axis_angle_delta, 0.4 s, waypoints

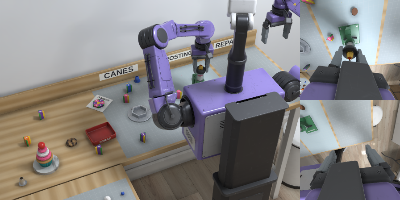R 334 -349 307, 0 0 -100, 0 -100 0, 94. L 427 -50 151, 0 0 -100, -26 -97 0, 44. Base. Camera -1050 678 1377, 72 -24 -65, -33 -94 -2

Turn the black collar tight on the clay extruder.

right position: 0.0 0.0 0.0
left position: 0.0 0.0 0.0; rotation: 0.00 0.00 -1.00 58.5; gripper: 3.2
base: 0.0 0.0 0.0
